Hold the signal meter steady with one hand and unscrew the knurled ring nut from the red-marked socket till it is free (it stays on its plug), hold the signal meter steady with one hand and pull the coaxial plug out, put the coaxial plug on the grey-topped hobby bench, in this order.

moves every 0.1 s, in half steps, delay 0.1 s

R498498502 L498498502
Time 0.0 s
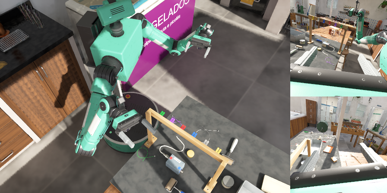C553 R484700346567508426433464435110e400774376 L557734500457508410410495543110e539801592

L498502502499500496500
L499510504501502492500
R499496504 L501522506503504481500
L503536508505508469500
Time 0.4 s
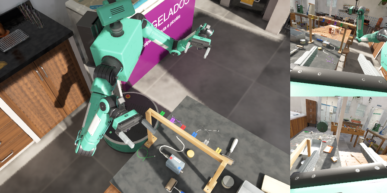C553 R484700345567508426433464435110e400774376 L557736500456510411410498544110e539800592

L506552513508512460500
L511564519511514454500
L514572528511516450500
L518574540511518452500
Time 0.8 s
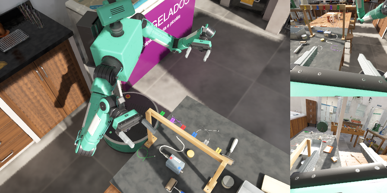C553 R484700346567508426433464435110e400774376 L559748503454530416418523553110e540798596

L522578551511520454500e497492535
L525576559512522458497
L527576569510522462500e496480565
L526572579511522464500e495466588
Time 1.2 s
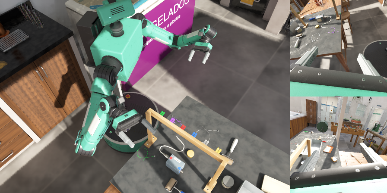C553 R484700345567508426433464435110e400774376 L565768516456554428442544568107e539795608

L525566587509522468500e494454596
L526562591508522471500e487456591
L524558595508522474500e481464578
L519552596507520477500e477458578
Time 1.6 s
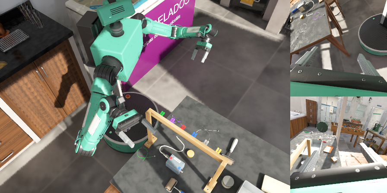C553 R484699346567508426433464435110e400774376 L571781535458567439465550579107e536787628

L516546593505518481500e475456577
L513536585506516485500
L508526566504512489500
L505518544503508493500
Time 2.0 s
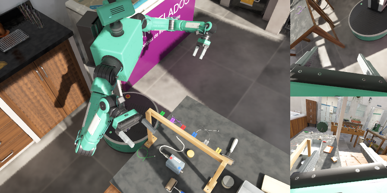C553 R484699346567508426433464435110e400774376 L574790553459574446480550584107e531780641

L502508524501504496500
hold
hold
hold
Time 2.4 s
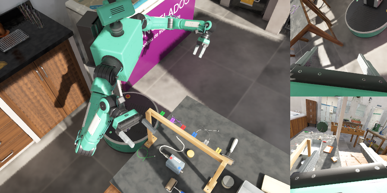C553 R484699346567508426433464435110e400774376 L574791556460575448483550585107e530779643

hold
hold
L496498503
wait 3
B501499497
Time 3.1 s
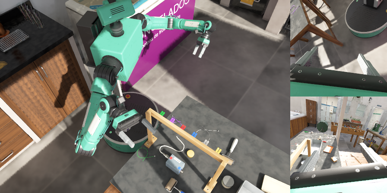C553 R484699346567508426433464435110e400774376 L574791556460575448483550585107e530779643

B503497490
B506494480
B509490469
B512487459
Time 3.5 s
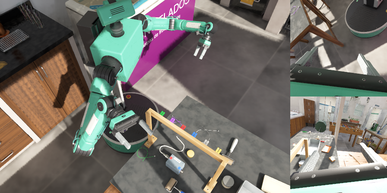C553 R479699343564508424431464438110e396774375 L575791551458575449485550585107e534779638

B515485451
B517482443
B518479436
B520478430
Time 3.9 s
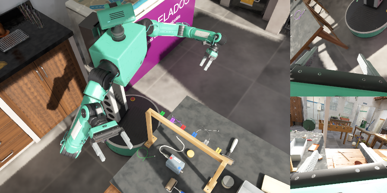C553 R451699327551508414421464450110e371774374 L581791516450575457500550587107e558779604

B521476426
B522475423
B522474420
B522475420
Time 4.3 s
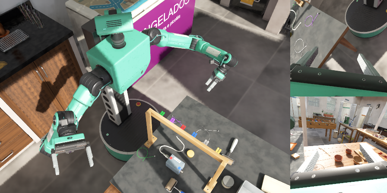C553 R415699316533508406413464467110e350774376 L580791475442575467517550585107e573779572

B522475422
B521476425
B520477428
B519479433
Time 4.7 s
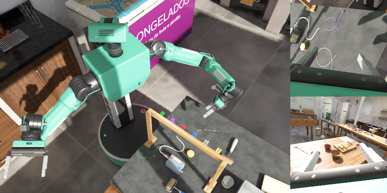C553 R365700312507508401407464491110e315774389 L566791422436575484539550578107e585779512

B518481439
B516483447
B513486456
B510489465
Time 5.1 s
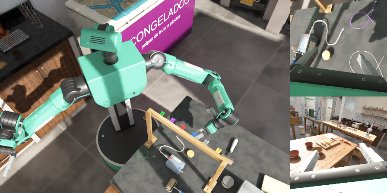C553 R332700316489508401407464507110e298774400 L549791389434575495552550570107e584779477

B507492474
B504495485
hold
hold
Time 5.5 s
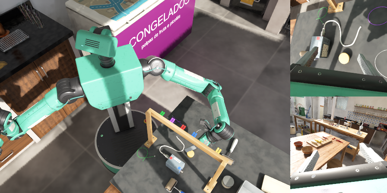C553 R319700320483508402408464513110e292774405 L541791378434575500557550566107e583779466

hold
hold
hold
hold
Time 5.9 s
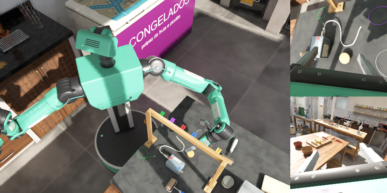C553 R320699320483508402408464513110e292774405 L541791378434575500556550566107e583779466

hold
R510510500504496499500 L495500497
R524526496508490501496 L488502490
R541548492514480502500 L476506477
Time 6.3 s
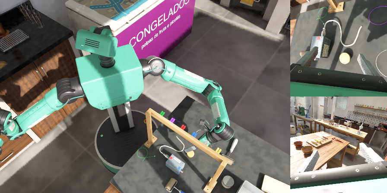C553 R321700320484509402407464512110e293774405 L541791378434575500556550566107e583779466

R561568489520472501497 L467508469500502500500
R579584486523464503500 L464508465
R589588489523460505496 L465506469
R598586495522456509500 L474504478
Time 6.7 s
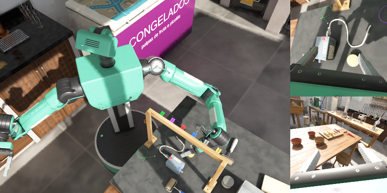C553 R334715317503523403408463488103e294778407 L535793372434575501557550566107e580782458

R605582500518454511496 L484504486
R610578506512452512500e498504512 L493502493
R611574510508450515496
R612568516504448516500
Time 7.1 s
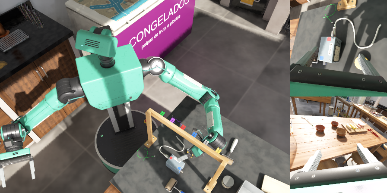C553 R356733316532536413421460454095e295781409 L531794368434575500557550566107e578783454

R614564521500446516496
R613558527496444517500
R612554532494444517495
R611548536490444516500
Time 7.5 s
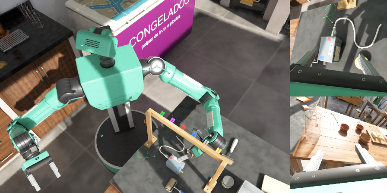C553 R384749321561543434455451426082e294778407 L531794368434575500557550566107e578783454

R611542542486444514495
R610536546484444513500
R611532550481442511495e529500439
R609528552479442509500e551528434
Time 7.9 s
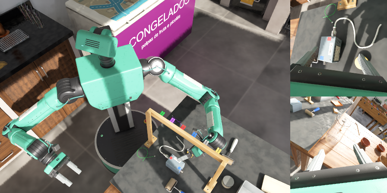C553 R405758329577545456488442420077e294774400 L531794368434575500557550566107e578783454

R608522557477442508495e567544431
R608514559477442506500e580550427
R608510559476442504494
R608506559474444502500
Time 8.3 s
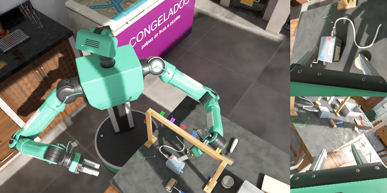C553 R432763342589545489528428436061e312784382 L531794368434575500557550566107e578783454

R606504557474446500495
R608504557474448502500
R609506554472450502495
R607510553472452504500
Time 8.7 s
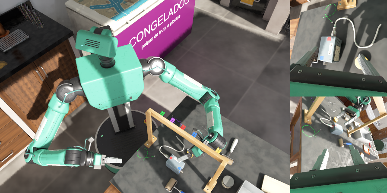C553 R455765354587546515549419467051e336790367 L531794368434575500557550566107e578783454

R607516553473452506495
R604524547471452510500
R602532543470452515496
R594540536468454519500e626472461
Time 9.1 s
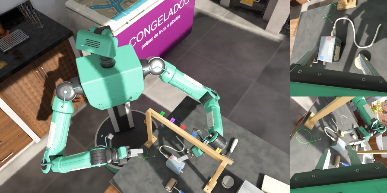C553 R479770365575557535559419506042e364787355 L531794368434575500557550566107e578783454

R585550528467456521496
R573556515465458525500
R559560503466460527497
R545556493468466527500
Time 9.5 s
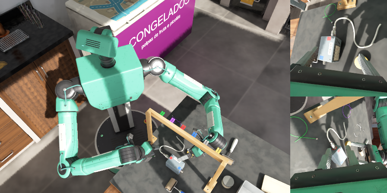C553 R497781369550577540563437545035e389778349 L531794368434575500557550565107e578783454

R534550487471472525500
R521536489479480519500
R511520492486488512500
R503508495493494505500
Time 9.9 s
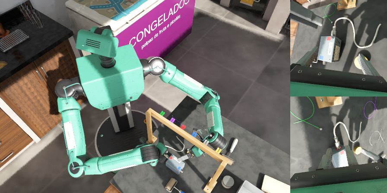C553 R505791367528590532561457567035e401770348 L531794368434575500557550566107e578783454

hold
hold
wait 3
R496496503 L496498501
hold
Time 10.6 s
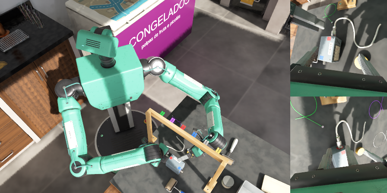C553 R505792367527591531560459569035e401770348 L531794368434575500557550565107e578783454

hold
hold
R499504504505500495500 L491500495500500498497
R501512506511500490500 L484506486504500497500
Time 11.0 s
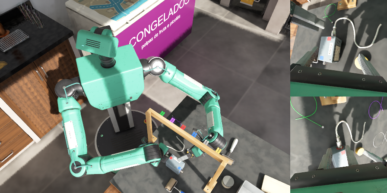C553 R505792367527591531560459569035e401770348 L531794367434575500557550566107e578783454

R505524507518498483500 L472514472507498495496
R510534511525498478497 L464522463509498491496
R510540515530498473500 L464526463514498486500e483492440
R510538515532498471500 L469526470520498483500e491474441
